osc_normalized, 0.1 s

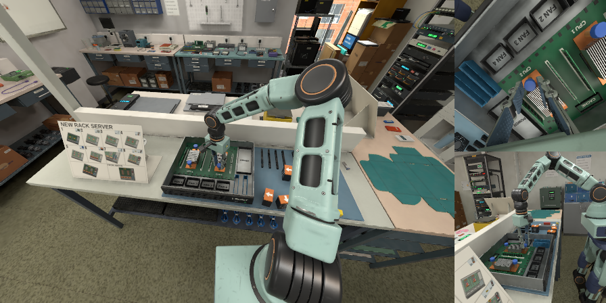R 485 166 85, 0 -1 -100, 55 84 -1, 31. Base. Head -1 47. Camera 0 134 696, 68 -1 -73, -2 -100 0

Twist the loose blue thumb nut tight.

[0.002, -0.001, 0.001, 0.000, -0.001, 0.003, 0.55, 0.000, 0.000, 0.000, 0.000, 0.000]
